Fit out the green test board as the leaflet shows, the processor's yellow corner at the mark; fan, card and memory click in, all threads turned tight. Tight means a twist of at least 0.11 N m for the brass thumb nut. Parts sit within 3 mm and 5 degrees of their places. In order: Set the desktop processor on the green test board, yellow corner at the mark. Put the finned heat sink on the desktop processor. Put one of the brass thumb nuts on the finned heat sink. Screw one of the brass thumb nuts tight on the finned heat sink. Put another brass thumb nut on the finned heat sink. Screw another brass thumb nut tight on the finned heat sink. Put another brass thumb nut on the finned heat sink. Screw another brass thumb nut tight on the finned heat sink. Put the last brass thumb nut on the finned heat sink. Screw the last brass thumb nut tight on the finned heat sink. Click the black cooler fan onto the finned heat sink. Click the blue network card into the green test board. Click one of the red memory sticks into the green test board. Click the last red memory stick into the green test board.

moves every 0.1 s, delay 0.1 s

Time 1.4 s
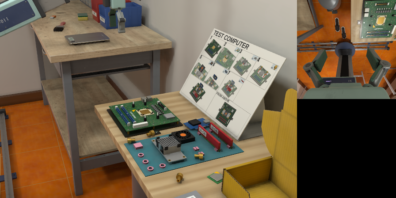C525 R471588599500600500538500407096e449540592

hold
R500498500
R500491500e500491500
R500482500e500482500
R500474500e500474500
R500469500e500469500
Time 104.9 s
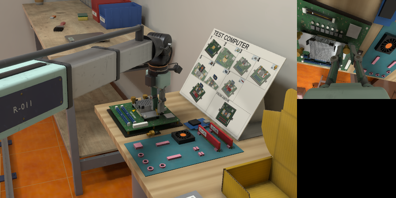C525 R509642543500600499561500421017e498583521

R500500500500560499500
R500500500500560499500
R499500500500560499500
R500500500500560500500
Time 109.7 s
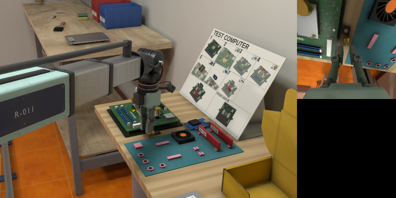C525 R499650519496600498561500421016e489589498

R500512500
R500508500
hold
hold
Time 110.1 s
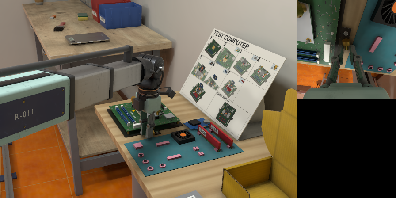C525 R499654519496600497561500421016e490593499

R500500500500500500484
hold
hold
hold
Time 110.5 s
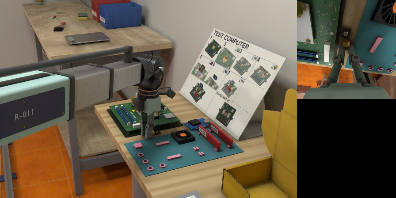C525 R499654519496600497561500421009e490593499

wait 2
R500495499500501500500
R500489496500504500500
R502485488500513499500
R503485478500524499500
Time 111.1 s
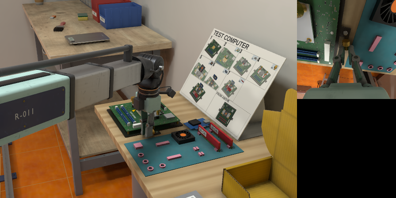C525 R499652518496600497558500419009e490590497

R506490465501538499500
R507497456501547499500
R507504454500549500500
R506508459500544500500
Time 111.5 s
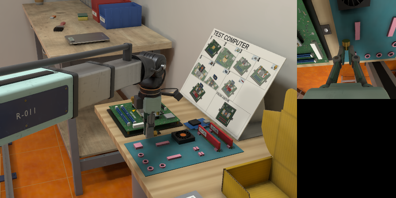C525 R501649508496600499523500403009e490588487

R505510471500531500500
R503509482500519500500
R501507493
R501505498
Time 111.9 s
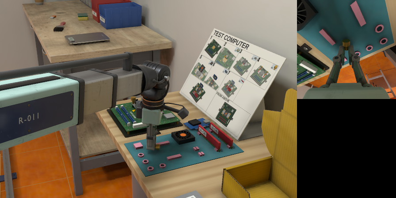C525 R503652495496600501479500402009e491591474

R500505500
R500504500
R500503500
hold
